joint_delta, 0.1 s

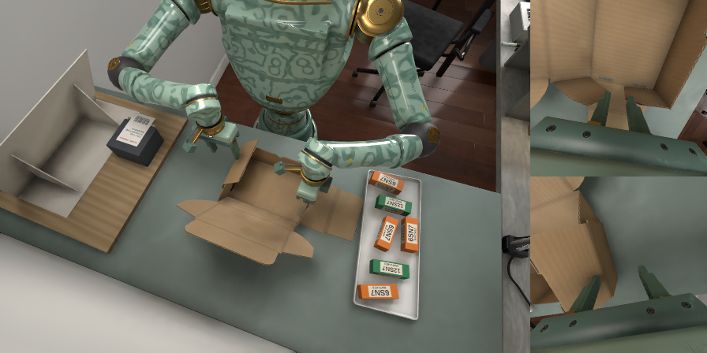R joints 77 27 -73 113 118 -120 126, 413 -64 113, 1 11 -99, -6 -99 -11, 67. L joints 61 40 -54 110 118 -138 16, 453 204 80, 0 1 -100, -100 7 0, 29. Torso joints 323. Base. Camera 765 210 820, -40 -17 -90, -33 94 -4

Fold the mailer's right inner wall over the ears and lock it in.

R544448457458542458551501 L497498501499496501498501 B500500500
